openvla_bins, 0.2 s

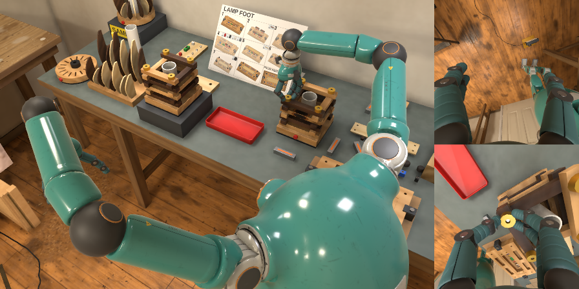R 258 -178 1430, 6 69 72, 87 -39 30, 17, tips 0 -17 145, 12 16 146, -12 18 147. L -351 95 976, 6 68 73, 84 -42 33, 126, tips 0 75 145, 12 -74 147, -12 -74 147. Base. Camera 1112, -5 -69 -73

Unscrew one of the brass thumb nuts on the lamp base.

128 128 128 122 69 65 4 128 130 128 128 126 128 128 125 128 128 128 128 128 128 128 255 128 128 128 128 128 128 128 128 128 128 128 128
